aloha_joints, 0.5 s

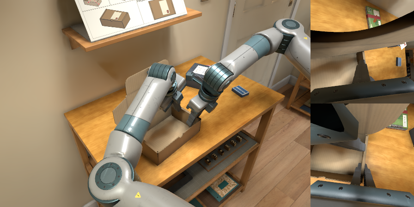R joints 107 34 -102 119 -99 81 -90, 590 -135 32, 34 -3 -94, -7 -100 0, 10. L joints 88 13 -74 87 88 -75 72, 653 -125 75, 12 -49 -86, -6 -87 49, 0. Torso joints 533. Base. Camera 224 455 668, 54 -57 -62, -74 -67 -3
[1.529, 0.224, -1.286, 1.515, 1.539, -1.309, 1.251, 0.00, 1.872, 0.601, -1.786, 2.085, -1.722, 1.406, -1.576, 0.08, 0.533, 0.000, 0.000, 0.000]

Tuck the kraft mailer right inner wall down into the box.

[1.505, 0.217, -1.313, 1.515, 1.517, -1.308, 1.251, 0.00, 1.877, 0.602, -1.783, 2.088, -1.717, 1.408, -1.579, 0.07, 0.532, 0.000, 0.000, 0.000]
